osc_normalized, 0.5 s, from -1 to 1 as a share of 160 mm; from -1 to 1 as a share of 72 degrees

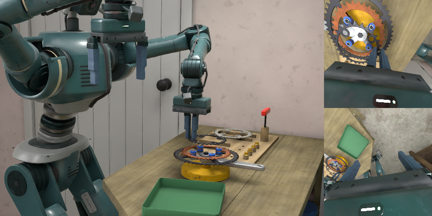R 436 -401 1205, 0 1 -100, -39 -92 0, 110. L 419 71 965, 0 0 -100, -100 1 0, 10. Base. Camera 945 -1261 1339, -42 89 -20, 90 43 1

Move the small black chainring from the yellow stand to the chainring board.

[0.000, 0.000, 0.000, 0.000, 0.000, 0.000, -1.00, -0.187, 0.731, 0.010, 0.000, 0.000, 0.000, 1.00, 0.000, 0.000, 0.000]
